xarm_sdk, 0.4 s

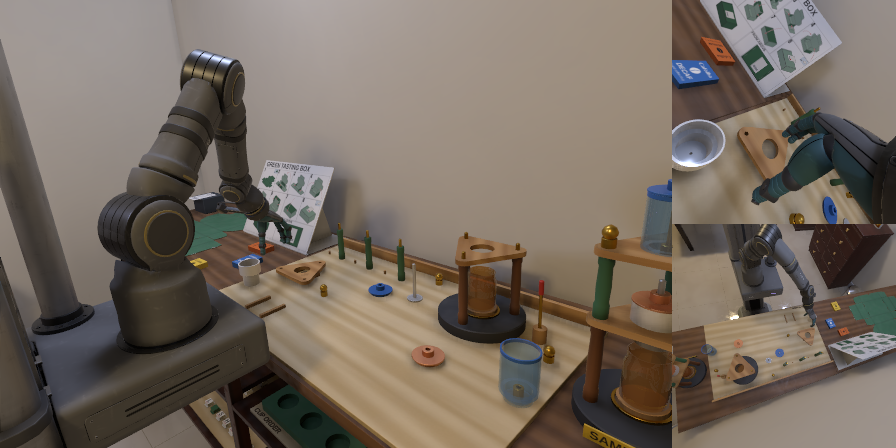R 432 293 126, 1 -1 -100, 97 25 1, 75, tips 13 -5 105, 17 83 105, 3 83 105. Base. Camera -94 -618 492, 60 74 -30, 76 -65 -8
arm.set_servo_cartesian([432.3, 292.7, 125.8, 179.5, 0.8, 104.7])
arm.set_gripper_position(791)
arm.move_thumb(12.5, -4.7, 104.7)
arm.move_index(17.5, 82.9, 105.4)
arm.move_middle(3.4, 83.0, 105.3)
base.move(0.0, 0.0, 0.0)

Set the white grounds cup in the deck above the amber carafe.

arm.set_servo_cartesian([388.9, 350.5, 108.9, 179.7, 0.2, 106.2])
arm.set_gripper_position(793)
arm.move_thumb(12.6, -4.6, 104.7)
arm.move_index(17.4, 83.1, 105.4)
arm.move_middle(3.5, 83.2, 105.3)
base.move(0.0, 0.1, 0.0)
